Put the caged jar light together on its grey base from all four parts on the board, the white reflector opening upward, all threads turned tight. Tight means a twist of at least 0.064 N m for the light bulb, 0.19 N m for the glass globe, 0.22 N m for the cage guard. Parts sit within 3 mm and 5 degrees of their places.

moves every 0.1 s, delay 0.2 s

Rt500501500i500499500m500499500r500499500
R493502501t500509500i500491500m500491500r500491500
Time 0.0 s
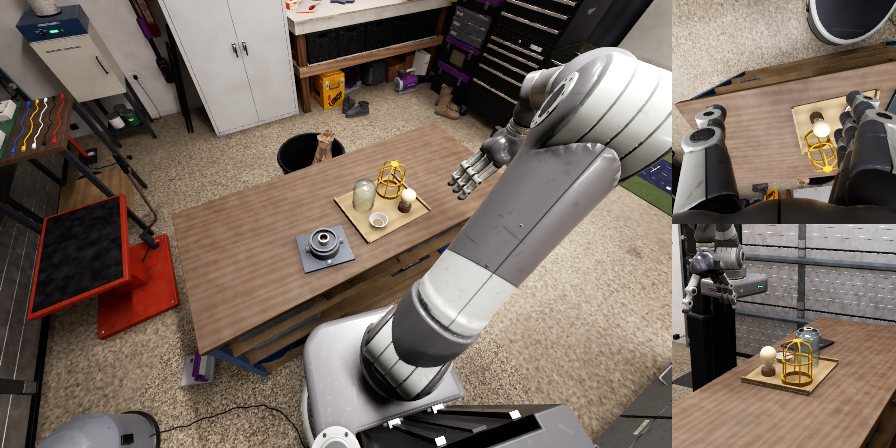C555 R616642388500600500403500475152t500408676i530590678m500590678r470590678e570540307

R483505502500499500500t500512500i500488500m500488500r500488500
R473509504500498500500t500511499i500489499m500489499r500489499
R465513505500498500500t500508499i500490499m500490499r500490499
R459516505500497500500t500507500i500489500m500489500r500489500
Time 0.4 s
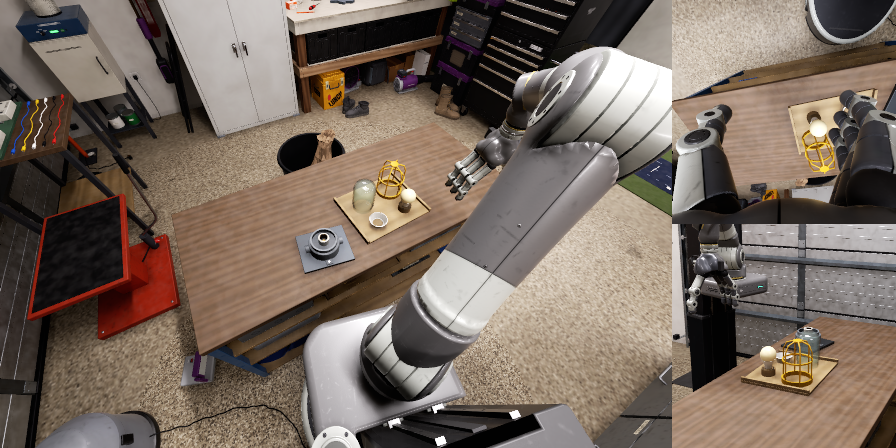C555 R609645389500600500403500474136t500419676i530578678m500578678r470578678e567539307

R454517506500496500500t500506500i500488500m500488500r500488500
R452518506500496500500t500507500i500488500m500488500r500488500
R452520506500496500500t500507500i500488500m500488500r500488500
R453521506500496500500t500508499i500488500m500488500r500488500
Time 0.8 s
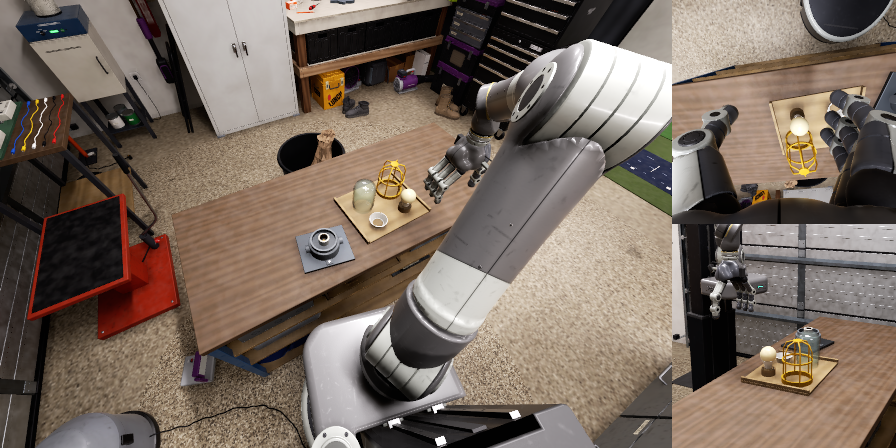C555 R589652392500600500405500469115t500426676i530564678m500564678r470564678e562538309

R454522507500495500500t500509499i500495500m500495500r500495500
R454523507500495500500t500510499i500495500m500495500r500495500
R454525506500495501500t500510500
R456526505501496501500t500499500i500499500m500499500r500499500
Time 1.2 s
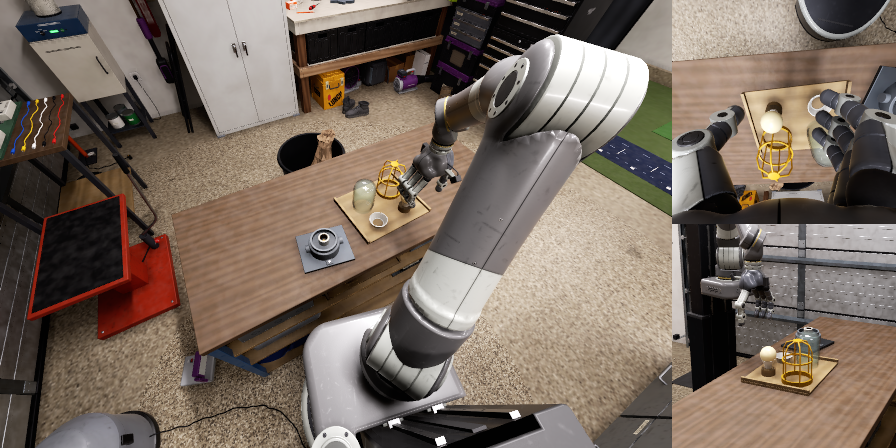C555 R569662394501600499407500462096t500436676i530555678m500555678r470555678e557538313

R458528505501496501500t500505501i500495500m500495500r500495500
R462531505500496501500t500504500i500499500m500499500r500499500
R468534505500497501500t500506500
R477534503500497501500i500499500m500499500r500499500
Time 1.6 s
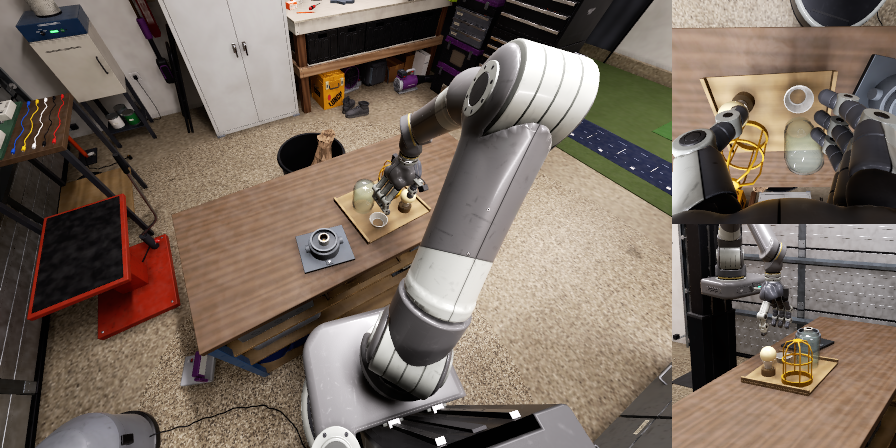C555 R548677397499600499410499456086t500442676i530551678m500551678r470551678e554542321

R487532501500498501500t500510500i500495500m500495500r500495500
R495526501500499501500t500502500i500501500m500501500r500501500
R499521501
R500513500
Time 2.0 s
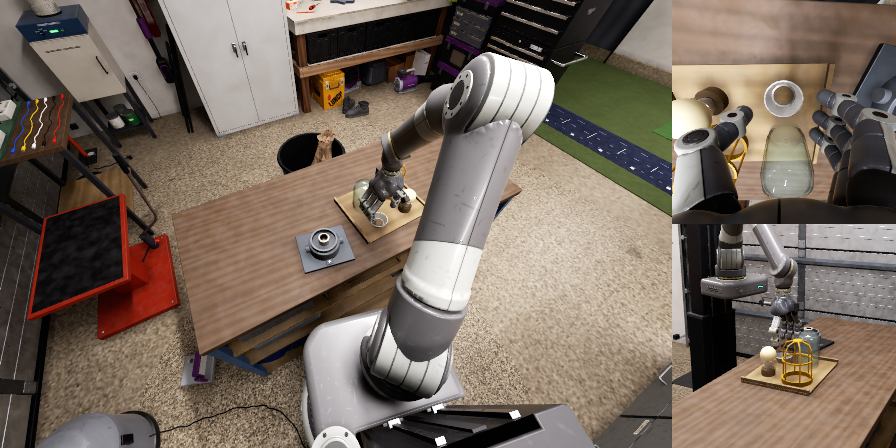C555 R543689398499600498411498454078t500448676i530549678m500549678r470549678e553549330

hold
hold
R500500500
hold
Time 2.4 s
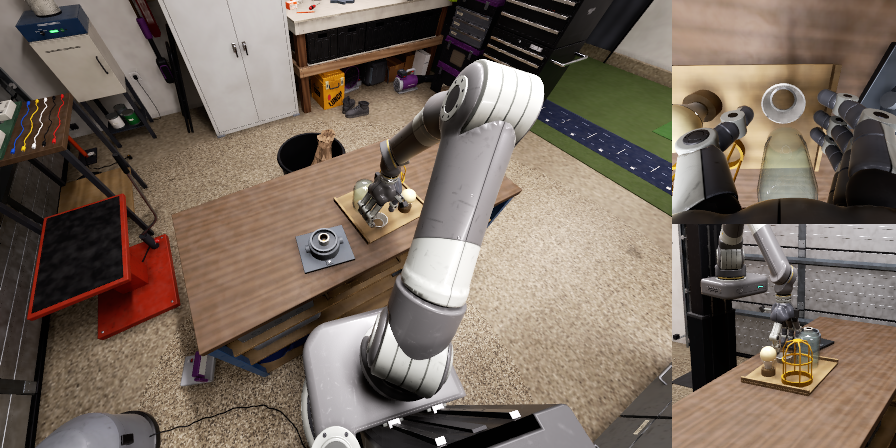C555 R543692398498600499411498454083t500446676i530552678m500552678r470552678e554551332

R500504500
R500510499
R500514500
R500516500
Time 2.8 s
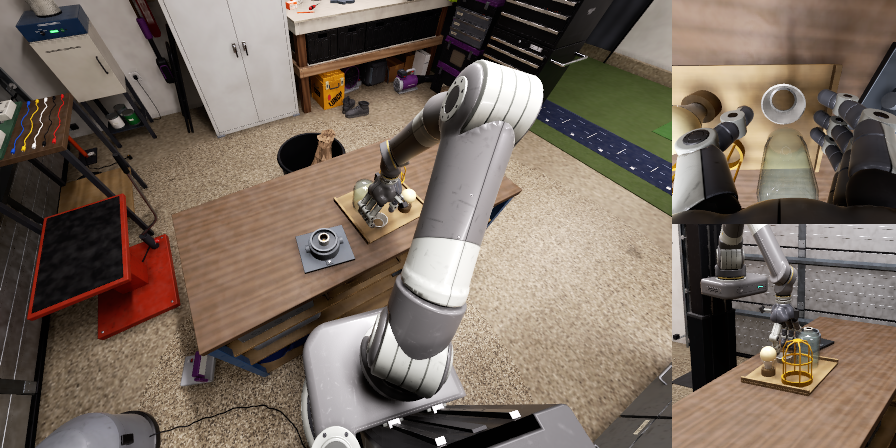C555 R543695398498600499411498454083t500446676i530552678m500552678r470552678e554552333

R500514500
R501511500
R501506500
hold
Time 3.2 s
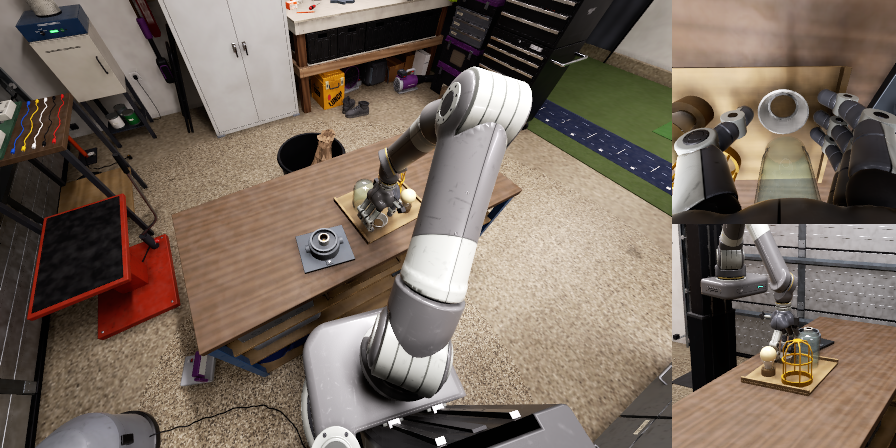C555 R543701398498600499411498454083t500446676i530552678m500552678r470552678e554555336

hold
Rt500501500i500499500m500499500r500499500
Rt500505500i500495500m500495500r500495500
hold
Rt500505500i500495500m500495500r500495500
